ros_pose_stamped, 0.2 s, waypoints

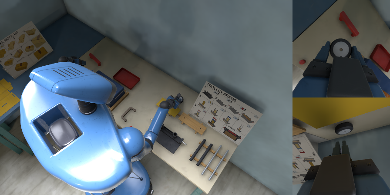R 678 4 77, 79 11 -61, -10 99 5, 9. L 278 751 137, 56 28 -78, 65 -73 20, 69. Base. Camera -81 -536 1593, 33 40 -85, 77 -64 -1
right_pose: {position: {x: 0.6780, y: 0.0039, z: 0.0765}, orientation: {x: -0.034, y: 0.896, z: 0.046, w: 0.440}}
right_gripper: {position: 0.0090}
left_pose: {position: {x: 0.2778, y: 0.7509, z: 0.1375}, orientation: {x: -0.871, y: -0.364, z: -0.330, w: 0.023}}
left_gripper: {position: 0.0688}
base: {forward: 0.0000, left: 0.0000, turn_left: 0.000}

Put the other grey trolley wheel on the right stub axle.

right_pose: {position: {x: 0.6830, y: 0.0203, z: 0.0678}, orientation: {x: -0.063, y: 0.885, z: 0.037, w: 0.460}}
right_gripper: {position: 0.0490}
left_pose: {position: {x: 0.2778, y: 0.7504, z: 0.1380}, orientation: {x: -0.871, y: -0.363, z: -0.330, w: 0.023}}
left_gripper: {position: 0.0589}
